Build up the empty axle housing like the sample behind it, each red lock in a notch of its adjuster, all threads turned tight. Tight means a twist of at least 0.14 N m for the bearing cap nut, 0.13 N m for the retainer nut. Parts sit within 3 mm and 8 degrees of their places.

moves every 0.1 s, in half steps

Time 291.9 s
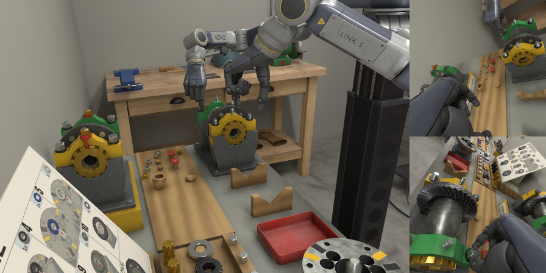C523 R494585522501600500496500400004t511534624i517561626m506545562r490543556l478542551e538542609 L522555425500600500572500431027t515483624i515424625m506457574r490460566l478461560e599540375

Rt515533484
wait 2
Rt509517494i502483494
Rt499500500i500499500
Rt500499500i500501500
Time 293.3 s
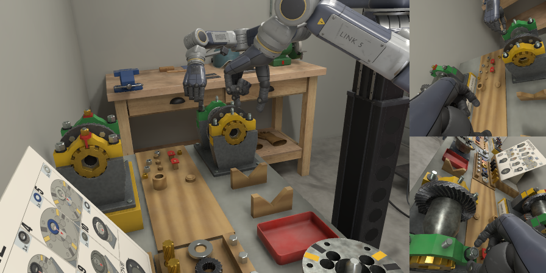C523 R493585522500600500494500400013t515527624i515567625m506543571r490540562l478539556e538541609 L522555425500600500572500431027t515483624i515424625m506457574r490460566l478461560e600540375

Rm500500502
Rm500500502r500500502
R503488500t500497500i499502500m500500502r500500502l501500502
R503468500r500500502
R498456499499508502500i500501500m500501501r500500502l500500502
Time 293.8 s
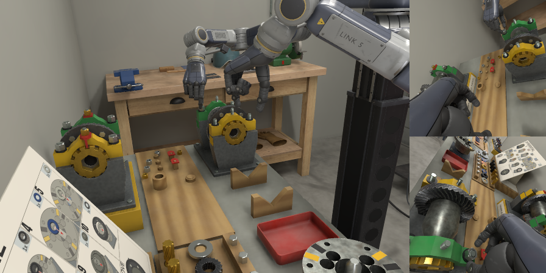C523 R494581522500600500494500400015t515525624i515569625m507543574r490540565l479539559e538540610 L522555425500600500572500431027t515483624i515424625m506457574r490460566l478461560e600540375

R491456498499522502500l500500501e497472503
R481470497500532500500e496472502
R470492493500534500500e490478497
R462510489500536500500
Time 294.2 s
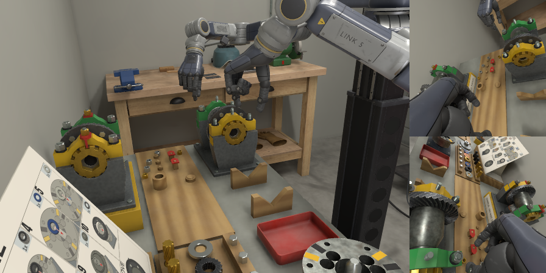C523 R489575521500600500474500403017t515525624i515569625m507544574r490540566l479539560e537534610 L522555425500600500572500431027t515483624i515424625m506457574r490460566l478461560e600540375

R461522491500536500500
R465528492499536502500
R468530492499536502500
R470530493500536500500e485494490
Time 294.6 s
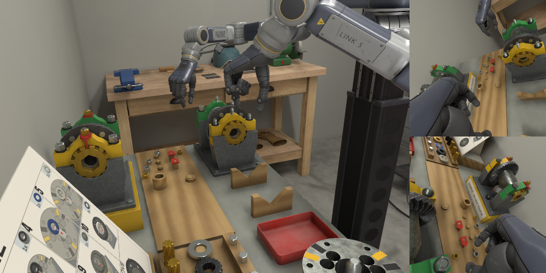C523 R481581519500600500449500414017t515525624i515569625m507544574r490540566l479539560e534534608 L522555425500600500572500431027t515483624i515424625m506457574r490460566l478461560e600540375

R468532494500536500500
R468532492500536503500
R470534493500536503500
R471534491500536500500
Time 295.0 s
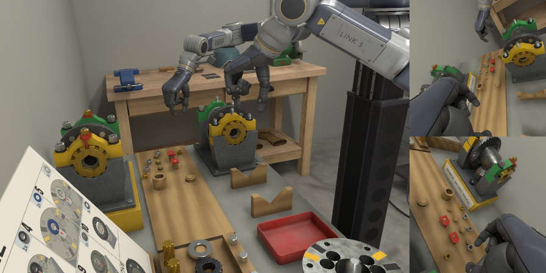C523 R473589518500600500427500431017t515525624i515569625m507544574r490540566l479539560e530535605 L522555425500600500572500431027t515483624i515424625m506457574r490460566l478461560e600540375

R470534493500538500500e475514474
R471534494500538500500e476516472
R472534493499536502500e479524472
R472534493500536500500
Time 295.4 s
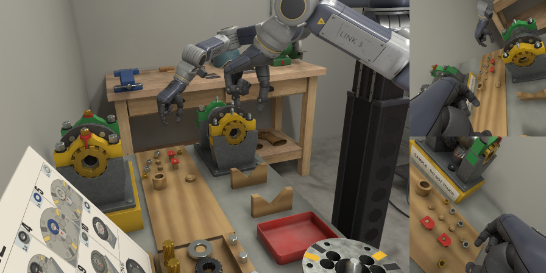C523 R467596516500600500413500451017t515525624i515569625m507544574r490540566l479539560e525539599 L522555425500600500572500431027t515483624i515424625m506457574r490460566l478461560e600540375

R471534494500536500500
R471534494502536501500
R472534493502536501500
R471534491499536502500
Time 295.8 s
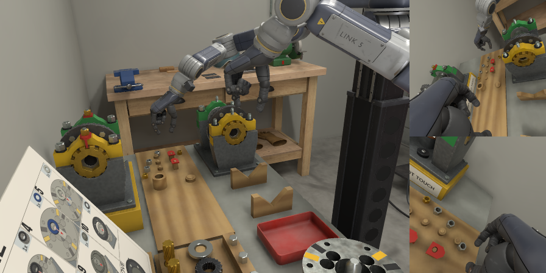C523 R459605514500600501402500480017t515525624i515569625m507544574r490540566l479539560e520545591 L522555425500600500572500431027t515483624i515424625m506457574r490460566l478461560e600540375

R471534494499536502500e479522454
R474532494500534500500e479516454
R478528495500528500500e483516458
R484518497502520501500e489512470
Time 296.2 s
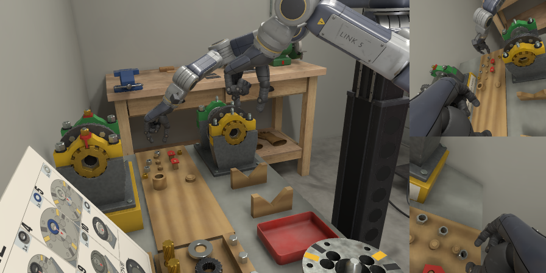C523 R453612513500600500400500505017t515525624i515569625m507544574r490540566l479539560e516550582 L522555425500600500572500431027t515483624i515424625m506457574r490460566l478461560e600540375

R494508501e494504485
hold
hold
hold
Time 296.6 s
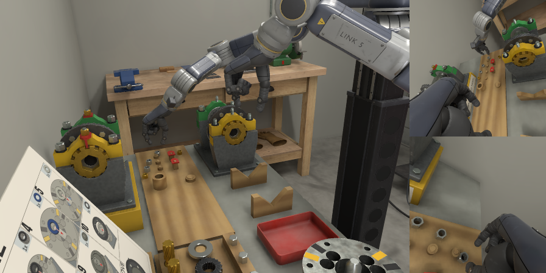C523 R452613513500600501400500509017t515525624i515569625m507544574r490540566l479539560e516550580 L522555425500600500572500431027t515483624i515424625m506457574r490460566l478461560e600540375

hold
R503502500500488500500
R503508500497476500500
R502512501497470500500
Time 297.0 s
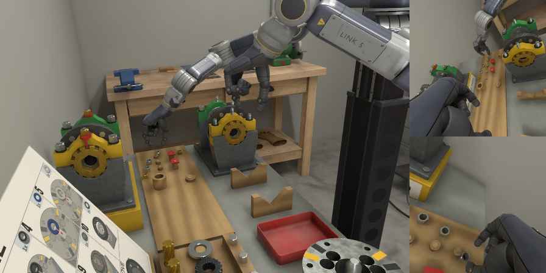C523 R452614513500600500400500500017t515525624i515569625m507544574r490540566l479539560e517551582 L522555425500600500572500431027t515483624i515424625m506457574r490460566l478461560e600540375

R503514500500468500500
R503520500500474500500
R503528500499484502500e505506504
R502530501500492500500
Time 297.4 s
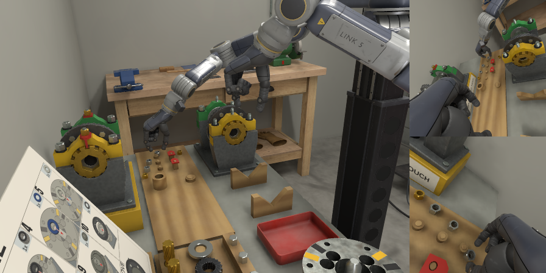C523 R452619512500600500402500481017t515525624i515569625m507544574r490540566l479539560e519552584 L522555425500600500572500431027t515483624i515424625m506457574r490460566l478461560e600540375

R502526501
R502514501
hold
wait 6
Rt501504500i500496500
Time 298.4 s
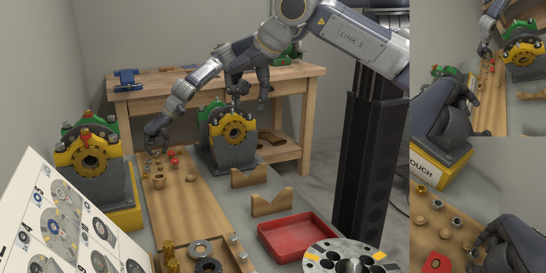C523 R452623512500600500402500480017t515525624i515569625m507544574r490540566l479539560e519553584 L522555425500600500572500431027t515483624i515424625m506457574r490460566l478461560e600540375

hold
Rt500504500i500495500
Rt500503500i500495500
Rt500503500i500495500
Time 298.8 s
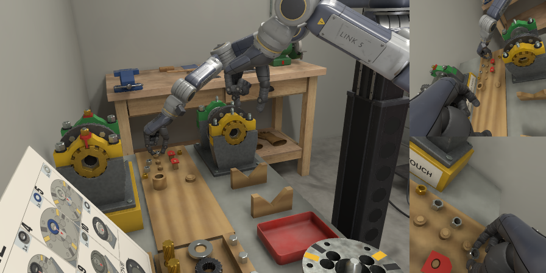C523 R452623512500600500402500480009t515529624i515563625m507544574r490540566l479539560e519553584 L522555425500600500572500431027t515483624i515424625m506457574r490460566l478461560e600540375

Rt500503500i501495500
Rt500501500i500498500
R503498503t500505499i501495498m500500499r500500499l500500499
Rt501509497i502491496m500500497r500500497l501500497
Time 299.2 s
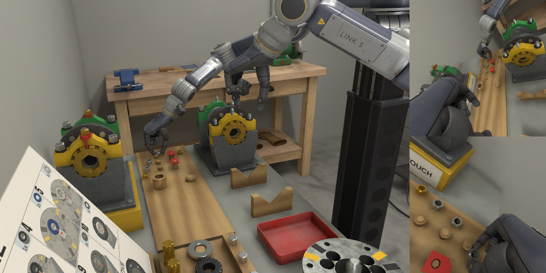C523 R452623512500600500402500480008t515530624i516561626m507544574r490540566l479539559e519553584 L522555425500600500572500431027t515483624i515424625m506457574r490460566l478461560e600540375

Rt501511497i502490497
Rt501511497i501490497m500500497r500500497l501501497
Rm500500497r500500497
Rm500500497l500500498
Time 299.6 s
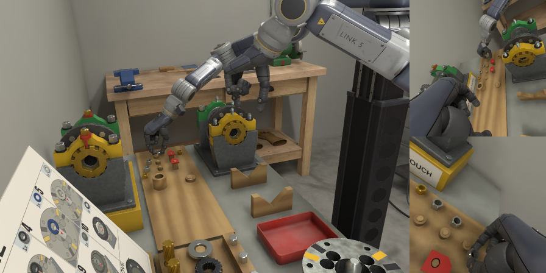C523 R452623513500600500402500480006t515531624i516560625m507544570r490540562l479540556e519553584 L522555425500600500572500431027t515483624i515424625m506457574r490460566l478461560e600540375

Rm500500497r500500497l500500498
hold
R503486500499498502500m500500497r500501497l500501498
R503464500499494502500
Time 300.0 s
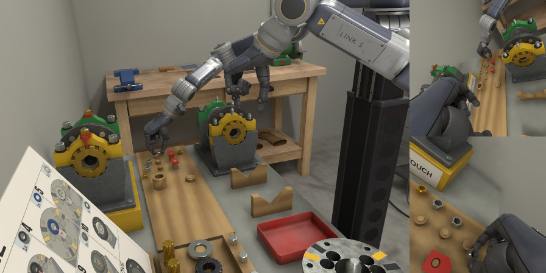C523 R453622512500600500402500480006t515531624i516560625m507544567r490540559l479540553e519553584 L522555425500600500572500431027t515483624i515424625m506457574r490460566l478461560e600540375

R510442503500484500500m500500497l500501498e498464522
R522426508501472498500m500500497r500501499e503450537
R534420510500464500500e510446542
R542422512500462500500e519450547
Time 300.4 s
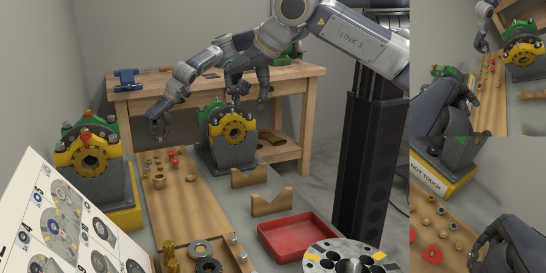C523 R457607513500600500408500462006t515531624i516560625m507544563r490542557l478541551e520543592 L522555425500600500572500431027t515483624i515424625m506457574r490460566l478461560e600540375

R551428514500462500500m500501500r499501499l500501499e524454546
R555432515498462499500e527456543
R560434516500462497500
R561436517501462498500
